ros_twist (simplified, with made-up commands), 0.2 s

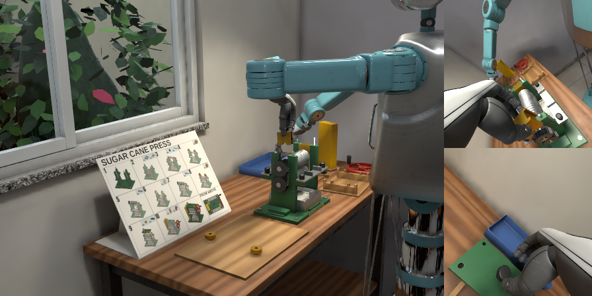R 622 -295 82, 0 0 -100, 100 1 0, 44, tips 15 17 125, 21 77 126, 4 76 125. L 412 96 288, -1 6 -100, -14 99 6, 22, tips 15 -27 125, 21 -64 126, 4 -64 126. Base. Camera -343 1433 647, 58 -77 -26, -80 -60 -2

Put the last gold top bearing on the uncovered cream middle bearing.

right_twist: {linear: {x: 0.000, y: 0.000, z: 0.000}, angular: {x: 0.00, y: 0.00, z: 0.00}}
right_gripper: {position: 0.045}
right_thumb: {thumb_x: 0.000, thumb_y: 0.000, thumb_z: 0.000}
right_index: {index_x: 0.000, index_y: 0.000, index_z: 0.000}
right_middle: {middle_x: 0.000, middle_y: 0.000, middle_z: 0.000}
left_twist: {linear: {x: 0.053, y: -0.073, z: -0.085}, angular: {x: 0.00, y: 0.01, z: -0.45}}
left_gripper: {position: 0.007}
left_thumb: {thumb_x: -0.002, thumb_y: 0.005, thumb_z: 0.001}
left_index: {index_x: 0.000, index_y: 0.000, index_z: 0.000}
left_middle: {middle_x: 0.000, middle_y: 0.000, middle_z: 0.000}
cmd_vel: {linear: {x: 0.000, y: 0.000}, angular: {z: 0.00}}
